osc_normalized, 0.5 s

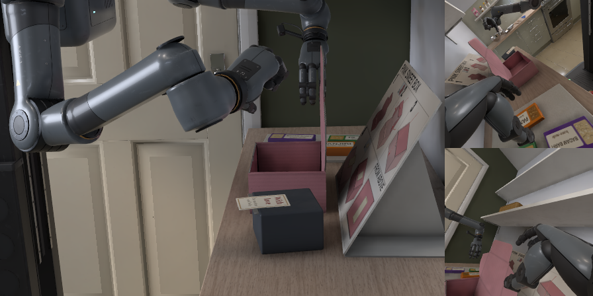R 473 -286 285, 24 82 -52, 53 34 78, 46, tips 17 3 124, 27 88 125, 6 44 75, -13 40 67. L 571 272 150, 0 0 -100, 6 100 0, 78, tips 17 0 123, 28 -94 125, 6 -94 124, -17 -94 121. Base. Camera 502 -1457 506, -9 96 -27, 100 8 -5

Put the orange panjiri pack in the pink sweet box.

[0.000, 0.000, 0.000, 0.000, 0.000, 0.000, 0.04, 0.000, 0.000, 0.000, 0.000, 0.000, 0.000, 0.000, 0.000, 0.000, 0.000, 0.000, 0.000, 0.000, 0.000, 0.000, 0.000, 0.000, 0.000, -0.61, 0.000, 0.000, 0.000, 0.000, 0.000, 0.000, 0.000, 0.000, 0.000, 0.000, 0.000, 0.000, 0.131, -0.001, -0.014]
